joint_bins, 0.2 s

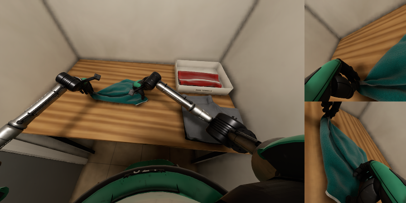R joints 40 17 -49 90 26 -64 18, 535 17 31, 4 2 -100, 85 53 4, 52, tips 15 14 124, 21 80 126, 4 80 126, -13 81 122, -28 83 109. L joints 36 49 -39 98 23 -68 55, 570 308 54, 6 3 -100, -94 -32 -7, 0, tips 15 -46 122, 21 -58 126, 5 -55 125, -13 -50 121, -28 -52 109. Torso joints 281. Base. Head -7 49. Camera 114 -9 526, 59 -8 -81, -12 -99 1

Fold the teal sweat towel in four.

127 128 128 127 127 130 128 137 128 128 128 128 128 128 128 128 128 128 128 128 128 128 128 128 128 128 128 128 128 128 0 128 128 128 128 128 128 128 128 128 128 128 128 128 128 128 128 128 128 128 128 128
